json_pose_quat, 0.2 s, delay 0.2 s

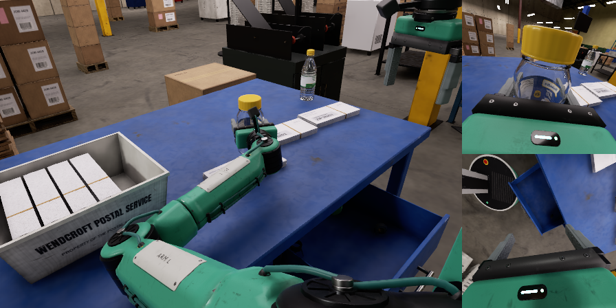R 550 24 1189, -1 0 -100, 90 43 0, 110. L 800 355 1005, 96 26 0, 26 -96 0, 77. Camera -37 312 1392, 85 10 -51, 9 -99 -5
{"right": {"position": [0.550, 0.024, 1.189], "rotation": [0.004, -0.532, -0.847, 0.000], "gripper": 0.110}, "left": {"position": [0.800, 0.355, 1.005], "rotation": [0.095, -0.702, -0.094, -0.700], "gripper": 0.077}}

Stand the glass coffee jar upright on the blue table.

{"left": {"position": [0.839, 0.429, 1.006], "rotation": [0.207, -0.678, -0.203, -0.675], "gripper": 0.067}}
